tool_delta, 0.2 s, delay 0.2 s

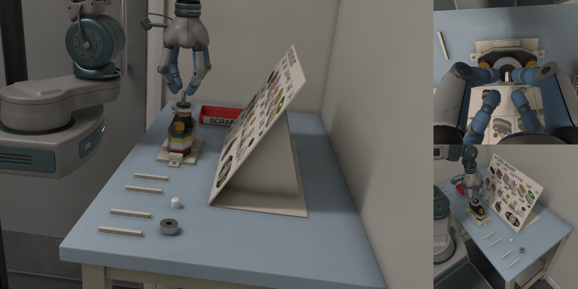R -58 262 1020, 0 100 0, 81 0 59, 31, tips 0 -25 158, 25 0 157, 0 25 157, -25 0 158. Base. Camera 430, 3 37 93, 100 -7 0

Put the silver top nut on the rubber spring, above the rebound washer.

R448463484500500491511t500494500i505500500m500506500r494500500 B500500500
